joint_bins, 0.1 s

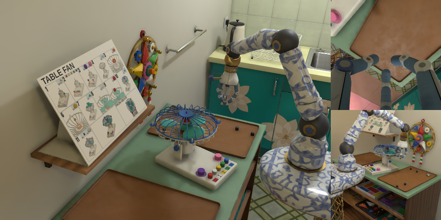R joints 12 25 -24 97 17 64 40, 464 -215 219, 2 10 -99, 12 -99 -10, 25, tips 0 -23 146, 16 10 145, -17 10 145. Torso joints 543. Base. Camera 95 1341 1007, 35 -81 -47, -91 -41 2

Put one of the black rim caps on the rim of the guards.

133 131 128 128 130 125 122 53 128 128 128 128 128 128 128 128 128 128 128 128 128
